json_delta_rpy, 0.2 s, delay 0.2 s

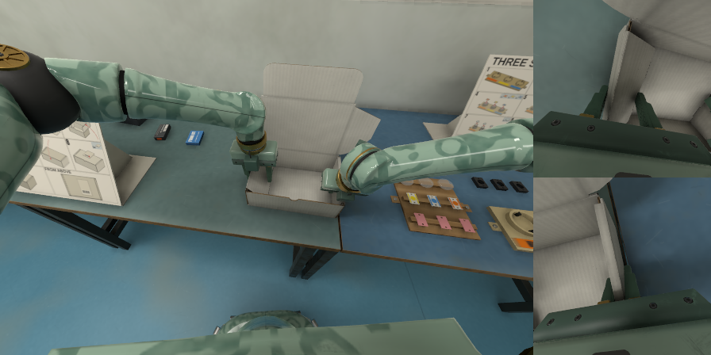R 463 -221 21, 38 -10 -92, -22 -97 1, 9. L 505 -3 47, -2 -9 -100, -21 -97 10, 49. Base. Camera 181 -4 469, 60 -4 -80, -6 -100 0

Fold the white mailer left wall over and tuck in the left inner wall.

{"right": {"grip": 0.00}, "left": {"position": {"x": 2.0, "y": 5.4, "z": -5.1}, "rotation": {"roll": 0.3, "pitch": 0.0, "yaw": 0.4}, "grip": 0.23}}
